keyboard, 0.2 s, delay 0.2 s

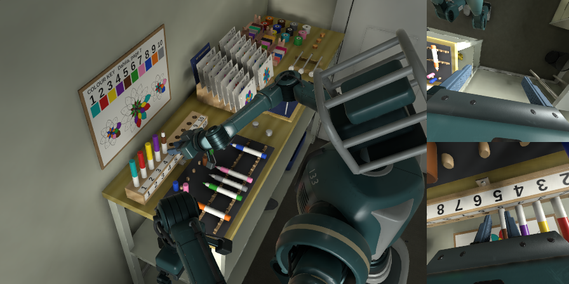R -132 952 938, -71 60 37, -47 -1 -89, 28. L -59 763 391, 0 100 0, -47 0 -88, 110. Base. Camera 1022, 0 70 71, 100 0 0

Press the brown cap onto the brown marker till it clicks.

R> d38 f3 s3 k4 l8
